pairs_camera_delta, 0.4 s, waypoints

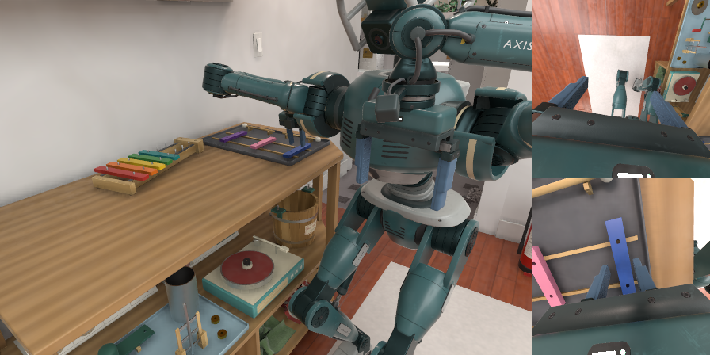R 120 -137 1345, 16 83 54, 79 22 -57, 42. L 192 13 509, 4 91 41, -65 -29 70, 110. Base. Camera 476, -4 -91 -41

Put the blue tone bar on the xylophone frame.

R: position x=+2 y=+21 z=+7 | base forward=+0 left=+0 turn_left=+0.0
